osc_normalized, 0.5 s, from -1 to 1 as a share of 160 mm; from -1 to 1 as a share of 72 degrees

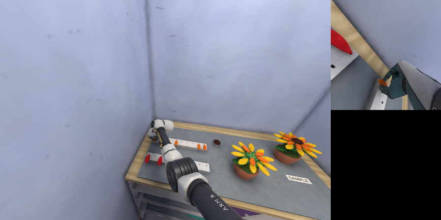R 691 -41 47, 31 -14 -94, 39 92 -1, 4, tips 14 33 125, 16 61 126, 6 44 70, -10 40 61, -21 40 56. Base. Head -10 31. Camera 88 -18 678, 84 -15 -53, -17 -99 0

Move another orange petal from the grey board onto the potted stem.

[-0.003, -0.003, 0.187, 0.000, 0.000, 0.000, 1.00, 0.001, -0.011, 0.004, 0.001, 0.009, -0.002, 0.001, 0.001, -0.015, 0.001, 0.006, -0.007, 0.000, 0.000, 0.000, 0.000, 0.000, 0.000, 0.000, 0.000]
